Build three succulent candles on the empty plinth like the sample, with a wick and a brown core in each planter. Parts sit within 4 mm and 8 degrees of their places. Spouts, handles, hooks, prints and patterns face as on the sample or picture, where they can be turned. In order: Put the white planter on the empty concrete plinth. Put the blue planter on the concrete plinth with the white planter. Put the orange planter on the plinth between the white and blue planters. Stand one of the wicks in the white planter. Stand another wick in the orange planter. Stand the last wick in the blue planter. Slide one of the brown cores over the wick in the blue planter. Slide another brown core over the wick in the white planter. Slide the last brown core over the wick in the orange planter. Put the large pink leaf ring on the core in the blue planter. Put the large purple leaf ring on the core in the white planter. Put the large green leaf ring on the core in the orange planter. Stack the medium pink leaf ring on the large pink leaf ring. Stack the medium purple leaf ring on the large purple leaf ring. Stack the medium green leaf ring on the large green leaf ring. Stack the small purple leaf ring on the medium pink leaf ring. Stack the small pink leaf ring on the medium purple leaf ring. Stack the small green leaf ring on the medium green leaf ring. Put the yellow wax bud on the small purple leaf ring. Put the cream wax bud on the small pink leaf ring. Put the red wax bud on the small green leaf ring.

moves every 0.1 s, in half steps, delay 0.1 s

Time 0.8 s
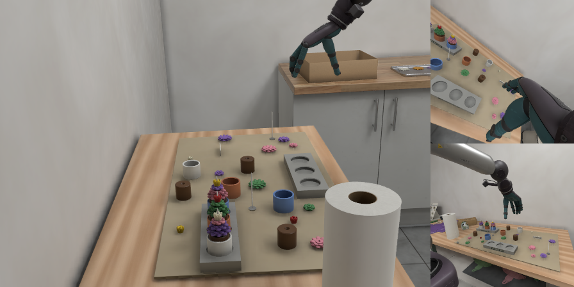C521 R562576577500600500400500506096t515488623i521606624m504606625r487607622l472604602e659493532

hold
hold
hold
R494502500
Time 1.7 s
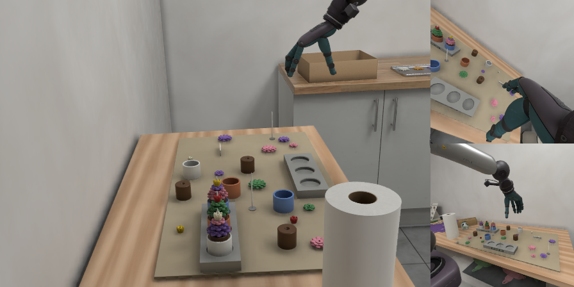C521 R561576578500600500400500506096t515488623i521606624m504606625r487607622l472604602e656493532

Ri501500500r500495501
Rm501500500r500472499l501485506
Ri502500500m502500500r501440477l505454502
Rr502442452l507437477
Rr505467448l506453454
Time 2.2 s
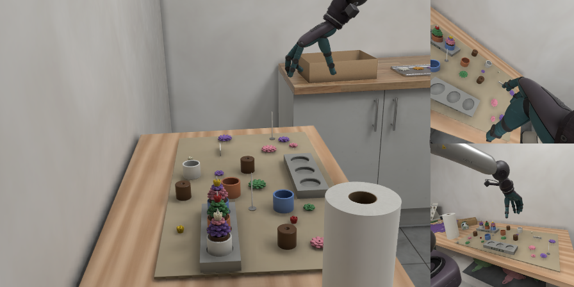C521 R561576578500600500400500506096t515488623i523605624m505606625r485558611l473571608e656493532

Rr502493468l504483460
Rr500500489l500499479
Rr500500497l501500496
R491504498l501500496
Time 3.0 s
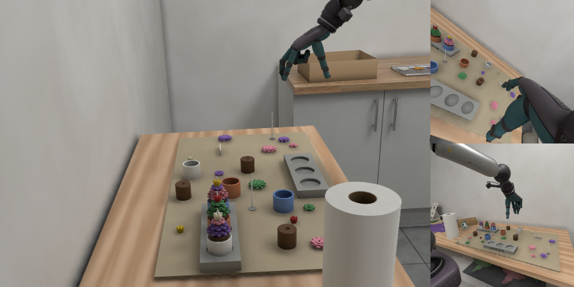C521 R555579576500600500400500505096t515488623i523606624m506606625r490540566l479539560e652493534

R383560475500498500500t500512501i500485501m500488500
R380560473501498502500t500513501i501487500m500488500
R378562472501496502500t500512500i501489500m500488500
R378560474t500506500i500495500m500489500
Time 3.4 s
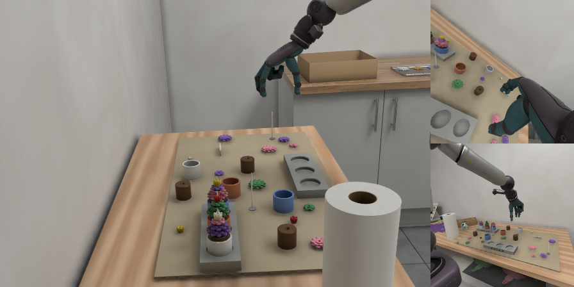C521 R535589572501600500400501504076t515501624i524590625m506594625r490540566l479539560e636496540

R378560474t500505500i500495500m500495500
R380560473501498502500t500501500i500499500m501500500
R380560473501496502500t500508500i500496500m500498500r500500499l500500499
R380560473t500501500i500499500m500499500
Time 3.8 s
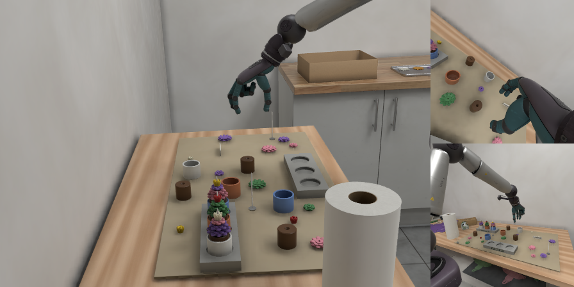C521 R515599568501600500400501503064t515507624i524584625m506587625r490540566l479539560e617503543

R380562473t500507500i500496500m500495500r500500499
R380562473499498502500t500499500i500501500m500499500r500500501
R381562475501498502500r500500501
R383566476501498502500t500498500l500500501
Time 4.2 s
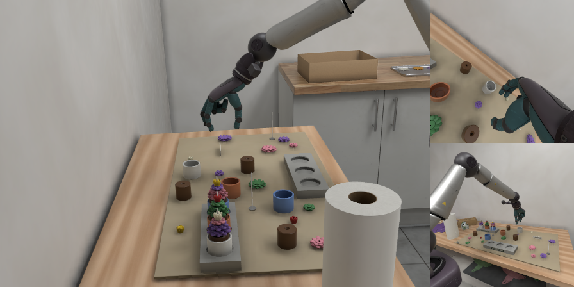C521 R495609564501600500400501501056t515511624i524582625m506583625r490540566l478539559e600515544

R390570477501498502500
R405570479
R429560484501498502500
R454542490
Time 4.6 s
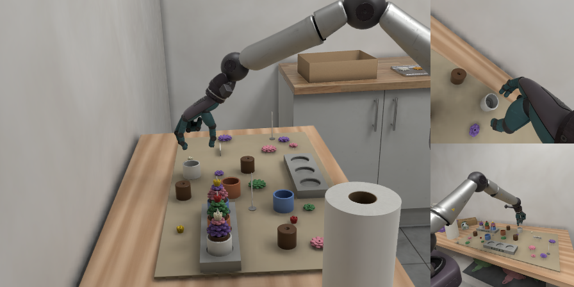C521 R478620560501600500400501500059t515510624i524583625m506584625r490540566l478539560e585531543

R474524495
R487512497
hold
hold
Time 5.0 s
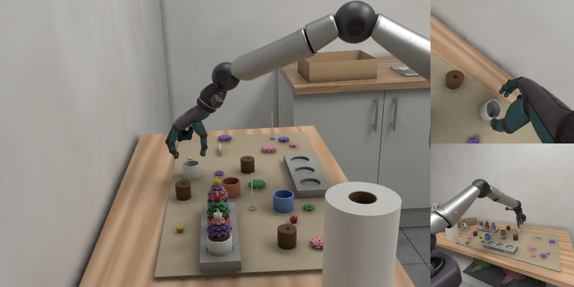C521 R473625559500600500400500499059t515510624i524583625m506584625r490540566l478539560e580539542

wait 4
R504498501
R507496502
hold
hold
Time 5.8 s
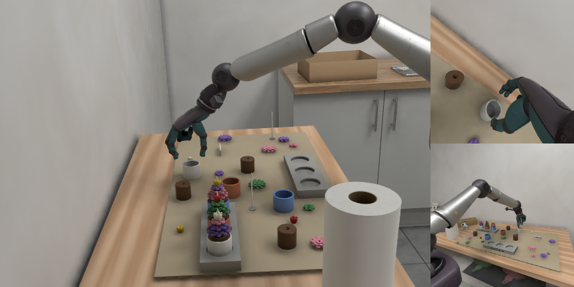C521 R473625559500600500400500499059t515510624i524583625m506584625r490540566l478539560e580539542

R502498501
hold
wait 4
R504518501
R506538500t500505500i500495500m500495500
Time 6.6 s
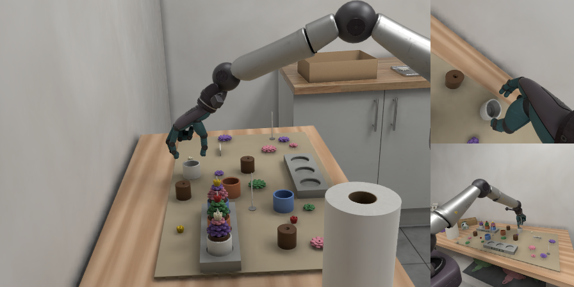C521 R473625559500600500400500499059t515510624i524583625m506584625r490540566l478539560e580539542

R506552500
R504550501t500505500i500495500m500495500
R504536501498500501500t500504500i500495500m500495500
Rt500504500i500495500m500495500
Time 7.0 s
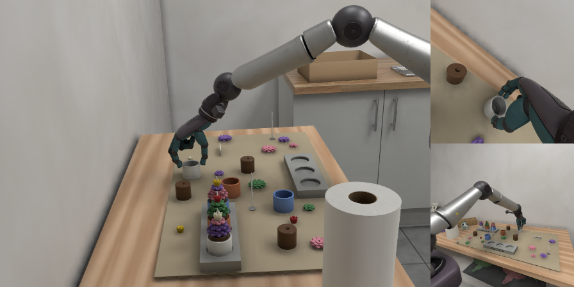C521 R473632559500600500400500499049t515515625i524578625m506579625r490540566l478539560e579542543

Rt500504500i500495500m500495500
Rt500501500i500499500m500499500
Rt500506499i500498499m500498499r500500499l501500499
Rt501512498i499496499m500496498r500500497l501500497
Rt501514498i499494499m500495498
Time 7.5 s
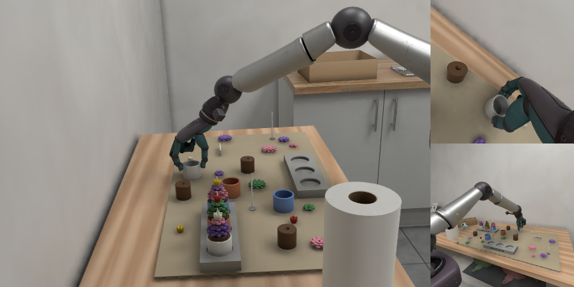C521 R473634559500600500400500499045t515515625i524576625m506576625r490540566l478539560e578543544

Rr500500497l501500497
Ri499493499m500493499r500500497l501500497
Rr500500497
Rr500500497l500500498
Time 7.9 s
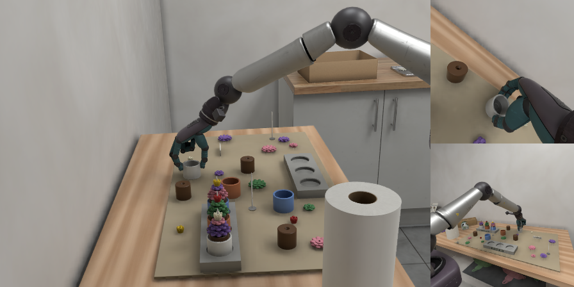C521 R474634559500600500400500499044t515517624i524576625m506575625r490540562l479539556e578543544

Rt501513498m500494499r500500497l500500498
hold
Rr500501498l500501498
R508490498
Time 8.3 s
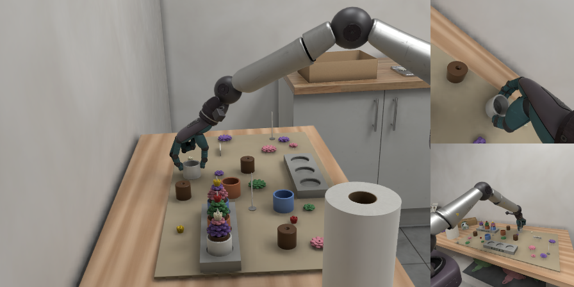C521 R473634559500600500400500499043t515517624i523576625m506575625r491540559l479539553e578543544

R519474495e509476487
R541464484r499501499l500501499
R574462473
R601470461
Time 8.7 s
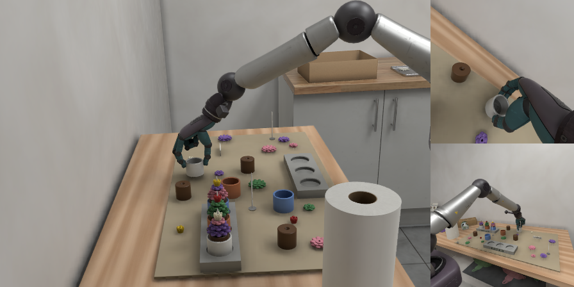C521 R477631558500600500400500499043t515517624i523576625m506575625r490541557l479541552e580539543

R621480456r500501499l500501499
R628486452
R630490451
R630490451r500502499
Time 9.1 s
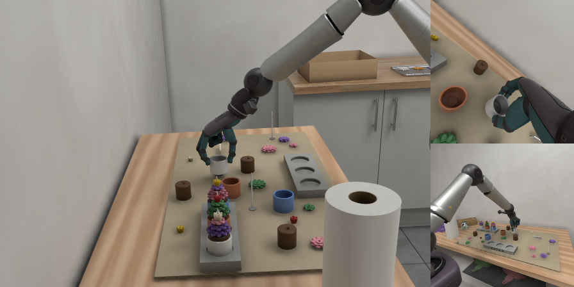C521 R496627551499600500400499499043t515517624i523576625m506575625r490542556l478542551e591523541

R632490451
R632490451
R632490451
R630492453
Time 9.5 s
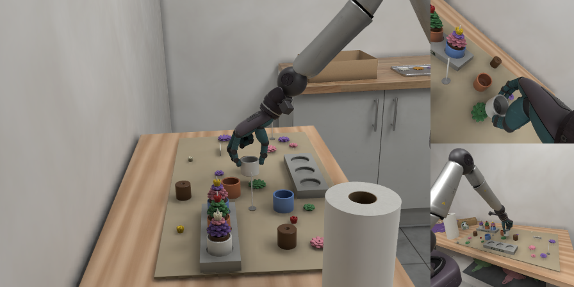C521 R517626543499600500400499499043t515517624i523576625m506575625r490543556l478542551e604511541

R630492451
R630496453
R626498452
R612500461
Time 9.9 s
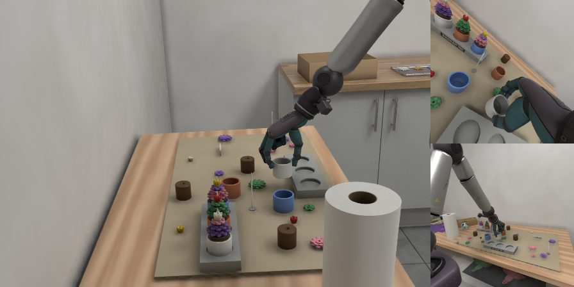C521 R537625534499600500400499499043t515517624i523576625m506575625r490543556l478542551e616503541

R587504470
R559506479
R532504489
R517502495
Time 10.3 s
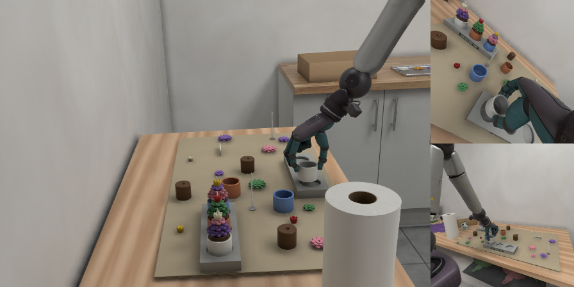C521 R551626529499600500400499499043t515517624i523576625m506575625r490543556l478542551e625500541

hold
hold
hold
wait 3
R501508502
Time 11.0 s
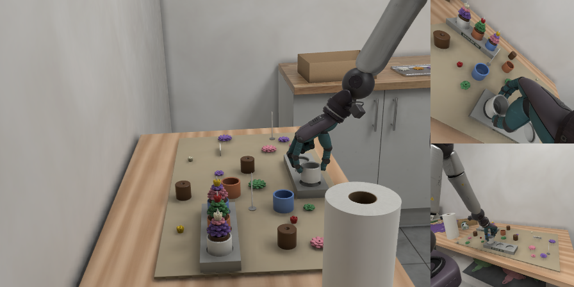C521 R552626529500600500400500499043t515517624i523576625m506575625r490543556l478542551e625499541

R501516502
R501522502
R501522502t500510499i500495500m500495499
Rt500503500i500498500m500498500
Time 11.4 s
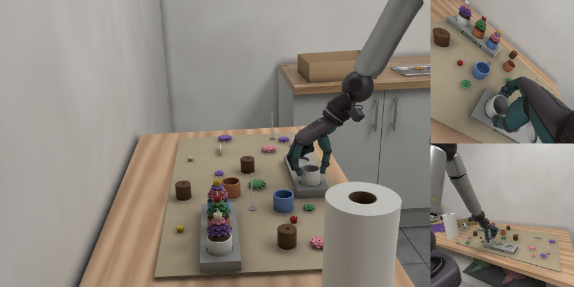C521 R552629529500600500400500499043t515517624i523576625m506575625r490543556l478542551e623500542

Rt500499500i500501500m500501500
Rt500497500i500503500m500503500
Rt500495500i500505500m500505500
Rt500495500i500506500m500507500r500498504l500498504
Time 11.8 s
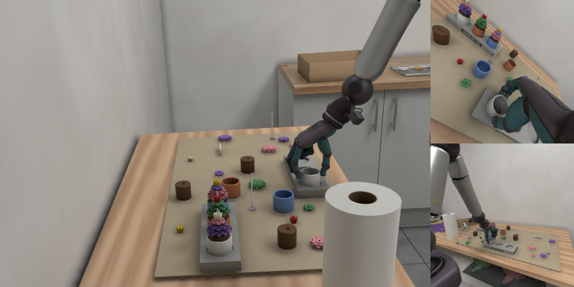C521 R552630529500600500400500499048t515514624i524578625m506577626r490543556l478542551e621501543

Rt500497500i500504500m500505500l500499503
Rm500502500r500498507l501498506
Rr500499504l501499503
Rt500501500r500500504l500500502
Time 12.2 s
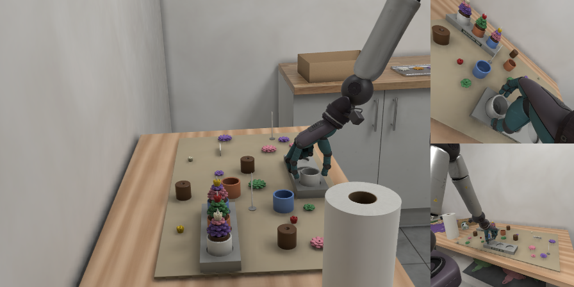C521 R552630529500600500400500499057t515510624i524582625m506583626r490541562l478540556e621501543

Rr500500502l500500502
Rr500500502l501499502
Rr500500502l501499503
hold
Rr500499501
R502484499t500498500i500502500m500501500
R502456499
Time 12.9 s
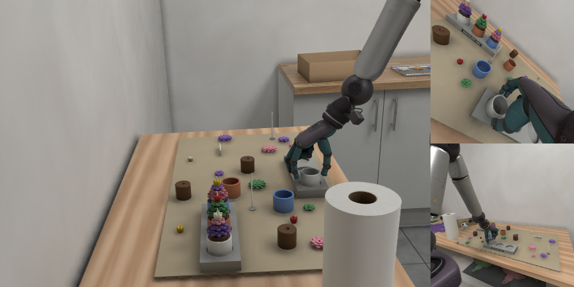C521 R552630529500600500400500499056t515511624i524582625m506583626r490541566l479539560e621501543

R496436493i500501500
R484436481m500501500
R471448464
R453468444
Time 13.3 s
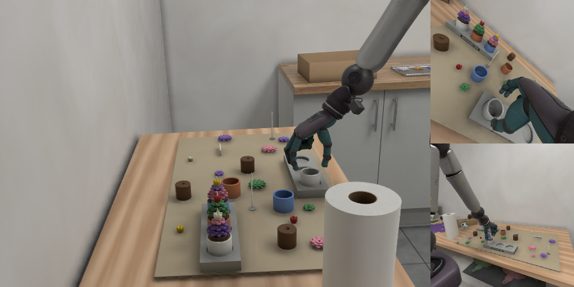C521 R551622528500600500400500499059t515509624i524584625m506584625r490540566l479539560e628498537

R439484430
R430506420
R424528415
R435542425
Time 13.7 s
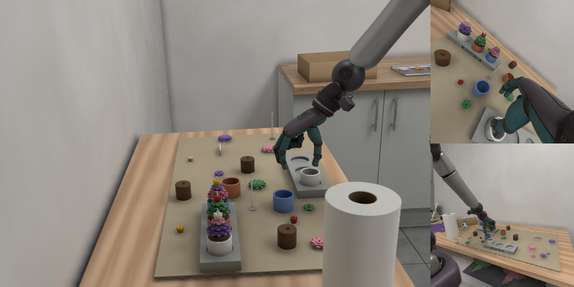C521 R542619518500600499400500499059t515509624i524584625m506584625r490540566l479539560e626499522

R450544441
R471534464
R484520481
hold
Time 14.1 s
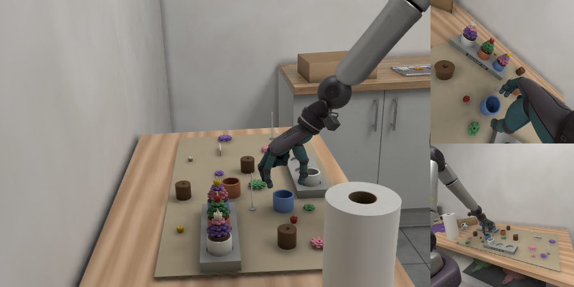C521 R533626507500600500400500499059t515509624i524584625m506584625r490540566l479539560e616506511

hold
hold
hold
R502514501
R502530499t500505500i500495500m500495500
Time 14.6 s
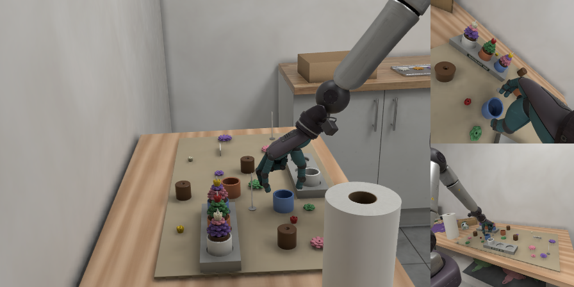C521 R532627506500600500400500499059t515509624i524584625m506584625r490540566l479539560e615507511

R502538501
R502536501t500505500i500495500m500495500
R502524501t500504500i500495500m500495500
Rt500504500i500495500m500495500
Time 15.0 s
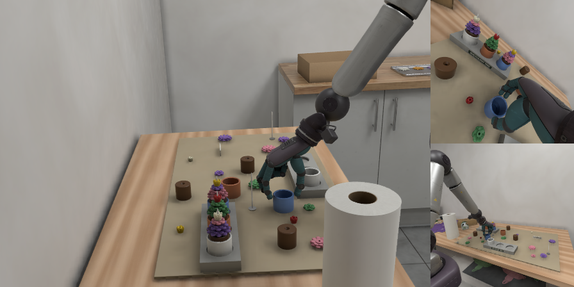C521 R532632506500600500400500499050t515514624i524579625m506579626r490540566l479539560e610509513

Rt500504500i500495500m500495500
Rt500501500i500499500m500499500
Rt501506499i499498499m500498499r500500499l500500499
Rt501511498i499496499m500496498r500500497l500500497
Rt501514498i499494499m500494498l501500497
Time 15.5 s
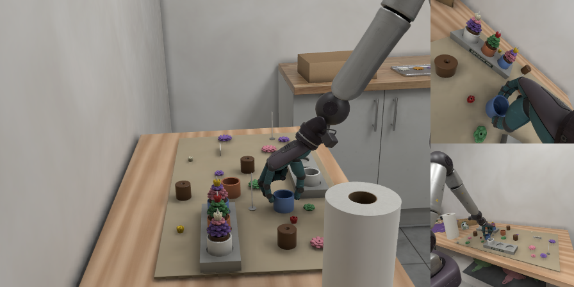C521 R532634506500600500400500499045t515515624i524576625m506576626r490540566l479539560e609509514

Rt501512499r500500497
Rt501513499i500493500m500493499r500500497l501501497
Rt501513498i500493499
Rr500500497l500500498
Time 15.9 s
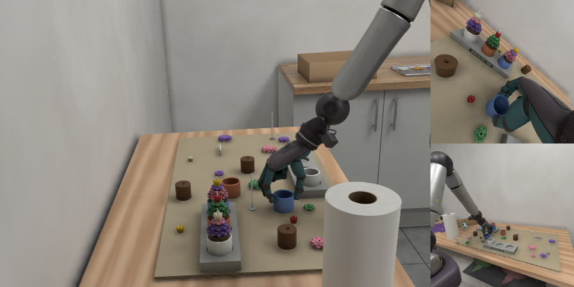C521 R532634506500600500400500499043t515517624i524575625m506575625r490540561l479539555e609509514

Rr500500497l500500498
hold
hold
R501474502t500513498r500501498l500501499
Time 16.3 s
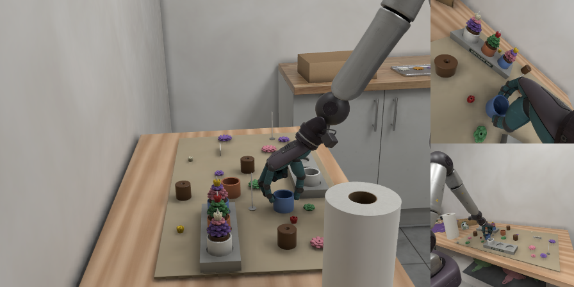C521 R532634506500600500400500499043t515517624i524575625m506575625r491540558l479540553e609509514

R501448504
R506420513500498500500
R512408528r499501499l500501499
R522422562
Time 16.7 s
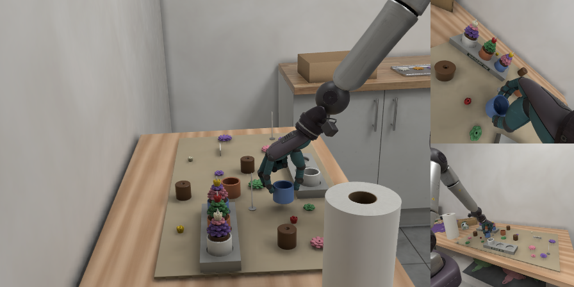C521 R532626507500600500400500499043t515517624i524575625m506575625r491541557l479540552e614507511

R532442593
R539464618t501513498r500502499l500501499
R541478626
R541488626
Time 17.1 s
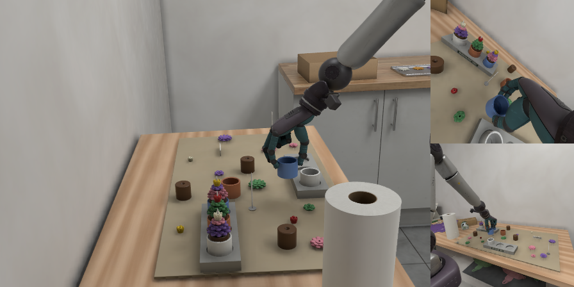C521 R537617521500600500400500499043t515517624i524575625m506575625r490542556l478542551e623501520

R542494621
R540502615
R537512610
R535520604
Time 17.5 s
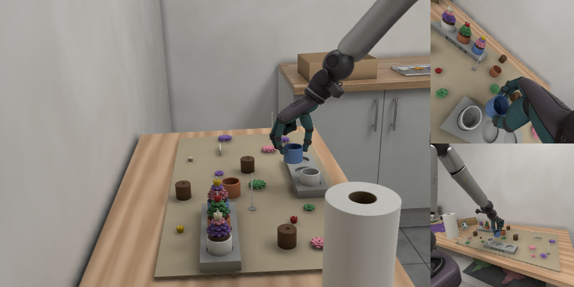C521 R543617540500600500400500498043t515517624i524575625m506575625r490543556l478542551e628498538

R536528606
R539534610500502500500
R535536602
R529534583
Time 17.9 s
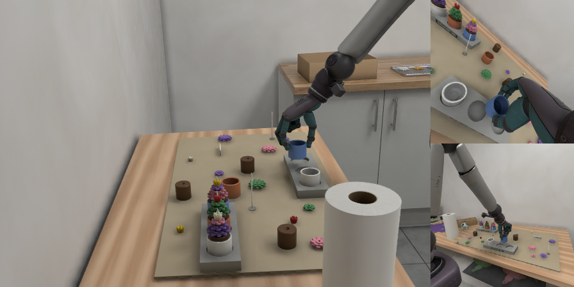C521 R548621557500600500400500498043t515517624i524575625m506575625r490543556l478542551e631500555

R520526557
R513516532
R506508515
hold
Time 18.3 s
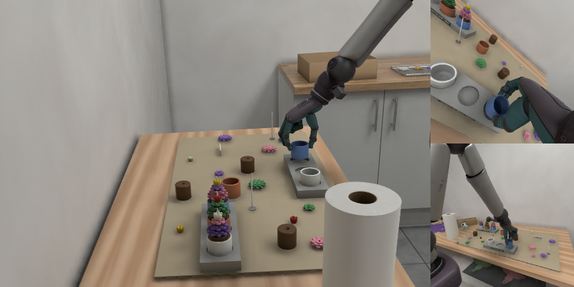C521 R551626567500600500400500499043t515517624i524575625m506575625r490543556l478542551e633504568

hold
hold
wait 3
R504508499
R504516499
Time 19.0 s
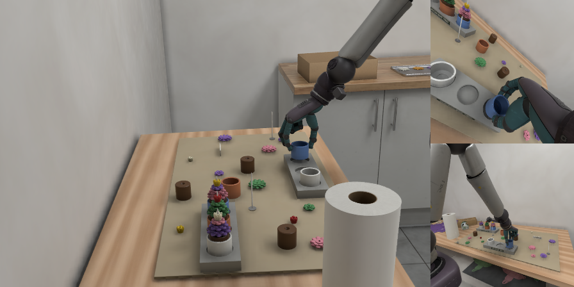C521 R551626567500600500400500499043t515517624i524575625m506575625r490543556l478542551e633505569

R504522499
R502522499t501510499i499495500m500495499
Rt500503500i500498500m500498500
Rt500499500i500501500m500501500
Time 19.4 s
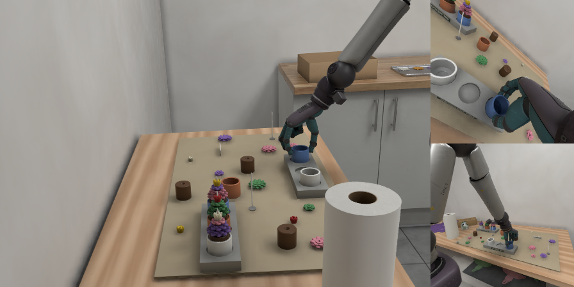C521 R551630567500600500400500499043t515517624i524575625m506575625r490543556l478542551e632507573

Rt500497500i500503500m500503500
Rt500495500i500505500m500505500
Rt500495500i500506500m500506500r500498504l500498504
Rt500498500i500504500r500499504l500499503
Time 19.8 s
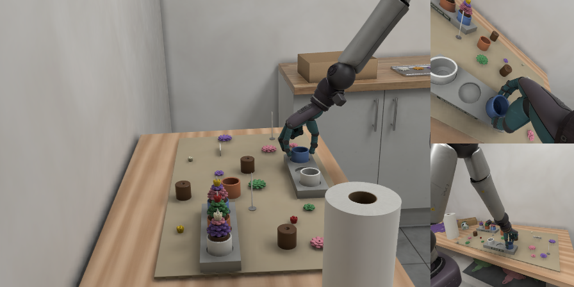C521 R551630567500600500400500499052t515512624i524579625m506579626r490543556l478542551e632508574

Rr500498507l501498505
Rl501499502
Ri499500500r500500504l500500502
Rr500500502l500500502
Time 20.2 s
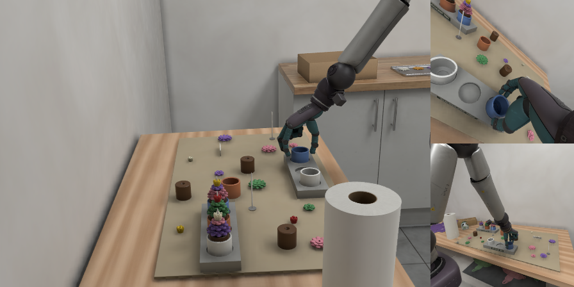C521 R551630567500600500400500499056t515511624i524582625m506583626r490540563l479540556e632508574

Rr500500502
Rl500500502
Rr500500502l500500502
hold
R502484499t500498500i500502500m500502500
R502456499l501499501
R492436494
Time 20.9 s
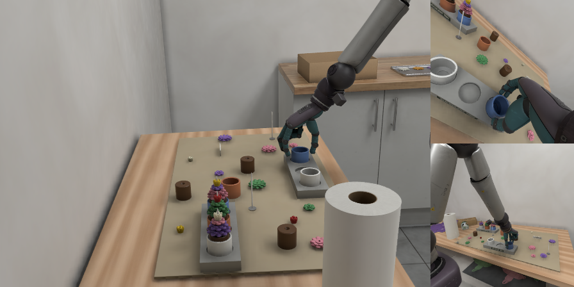C521 R551630567500600500400500499056t515511624i523582625m506583626r490541566l478540559e632508573

R478432481
R454446461
R428468441
R407486426
